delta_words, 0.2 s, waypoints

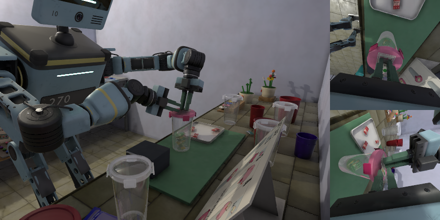R 53 244 837, 81 39 44, 28 -92 29, 12. L 88 252 870, -19 94 -29, 83 -1 -56, 12. Base. Camera 450, 1 29 96, 100 -2 0

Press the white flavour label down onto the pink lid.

R left 2 up 2 near 2 tipaway 0 L down 4 tipaway 0 close 1 B500500500
